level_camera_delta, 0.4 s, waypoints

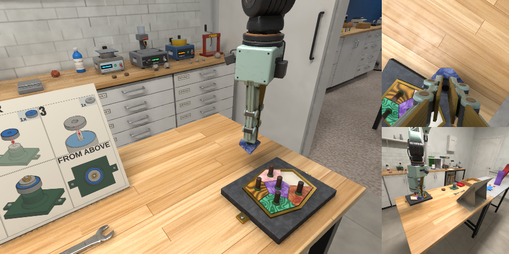R 158 327 550, -1 100 1, 52 0 86, 11. Camera 446, -2 48 88, 100 3 0

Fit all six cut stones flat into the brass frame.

R559501449499431499489
